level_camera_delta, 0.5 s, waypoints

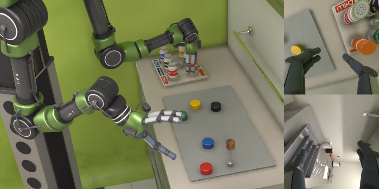R 4 841 999, 91 20 -36, 19 -98 -8, 126, tips 0 -75 146, 12 74 147, -12 74 147. L 114 1124 1818, 0 100 1, 28 -1 96, 56, tips 0 37 145, 12 -36 146, -12 -36 147. Base. Camera 1246, -6 57 82, 99 10 0

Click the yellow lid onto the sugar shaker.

R500500501500500500500i500500500m500500500 L494528369499516500499t500500499i500500500m500499499 B500500500
